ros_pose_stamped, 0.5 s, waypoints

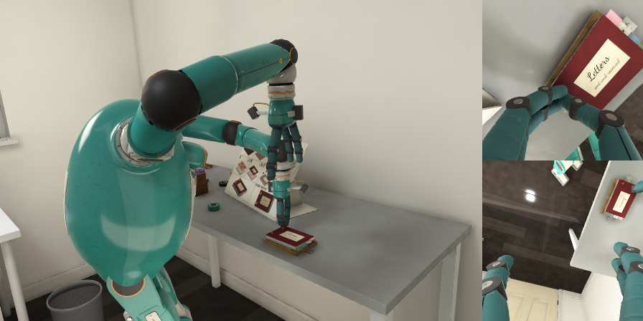R 309 -384 325, 0 0 -100, 68 73 1, 126, tips 0 -75 146, 12 74 147, -12 74 147. L 412 -98 53, 0 -1 -100, -53 -85 1, 0, tips 0 4 143, 12 -2 144, -12 -8 146. Base. Camera 9 -1142 539, 25 94 -24, 96 -27 -6
right_pose: {position: {x: 0.3095, y: -0.3838, z: 0.3250}, orientation: {x: 0.368, y: 0.930, z: 0.002, w: 0.002}}
right_gripper: {position: 0.1261}
right_thumb: {thumb_x: 0.0000, thumb_y: -0.0749, thumb_z: 0.1456}
right_index: {index_x: 0.0115, index_y: 0.0737, index_z: 0.1467}
right_middle: {middle_x: -0.0115, middle_y: 0.0737, middle_z: 0.1467}
left_pose: {position: {x: 0.4115, y: -0.0980, z: 0.0527}, orientation: {x: 0.962, y: -0.273, z: -0.001, w: 0.003}}
left_gripper: {position: 0.0000}
left_thumb: {thumb_x: 0.0000, thumb_y: 0.0042, thumb_z: 0.1428}
left_index: {index_x: 0.0115, index_y: -0.0019, index_z: 0.1444}
left_middle: {middle_x: -0.0115, middle_y: -0.0083, middle_z: 0.1461}
base: {forward: 0.0000, left: 0.0000, turn_left: 0.000}

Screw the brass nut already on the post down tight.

right_pose: {position: {x: 0.3105, y: -0.3840, z: 0.3253}, orientation: {x: 0.365, y: 0.931, z: 0.002, w: 0.002}}
right_index: {index_x: 0.0115, index_y: 0.0736, index_z: 0.1468}
right_middle: {middle_x: -0.0115, middle_y: 0.0736, middle_z: 0.1468}
left_pose: {position: {x: 0.4082, y: -0.0941, z: 0.0407}, orientation: {x: 0.755, y: -0.656, z: -0.004, w: 0.000}}
left_thumb: {thumb_x: 0.0000, thumb_y: -0.0136, thumb_z: 0.1329}
left_index: {index_x: 0.0115, index_y: 0.0112, index_z: 0.1373}
left_middle: {middle_x: -0.0115, middle_y: 0.0097, middle_z: 0.1372}
base: {forward: -0.0001, left: 0.0003, turn_left: 0.000}
